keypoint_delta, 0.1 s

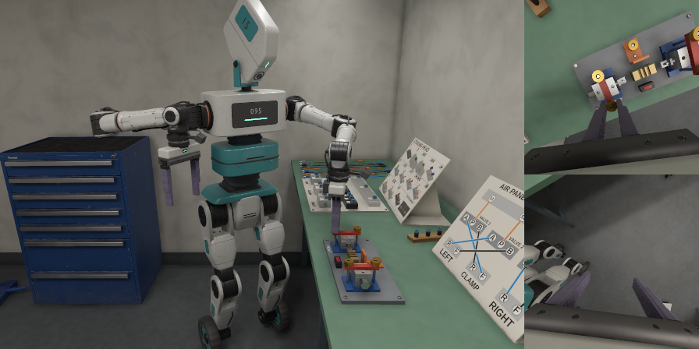R -257 394 1069, 0 100 0, -58 0 -81, 100. L 234 514 1077, -1 100 1, -27 0 -96, 24. Base. Camera 602, 0 29 96, 100 2 0

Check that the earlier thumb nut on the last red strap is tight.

R500500500 L500500499500500511498500490 B500500500
